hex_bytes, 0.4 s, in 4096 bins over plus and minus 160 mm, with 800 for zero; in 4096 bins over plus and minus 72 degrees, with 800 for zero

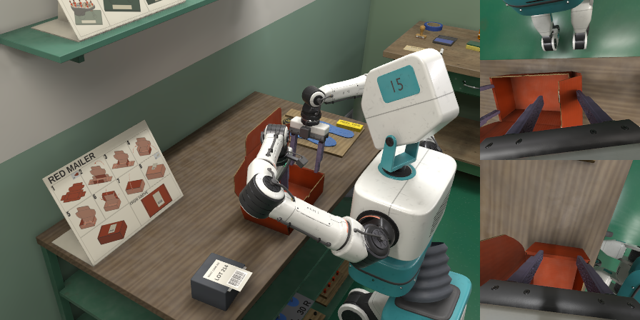R 226 1013 1516, -6 99 -9, 86 0 -51, 84. L 119 985 1292, 8 98 18, -43 20 -88, 85. Base. Camera 1106, 0 55 84, 100 0 0

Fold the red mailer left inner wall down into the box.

8008008008008008005727C567C8518C07CE5C1573800800800
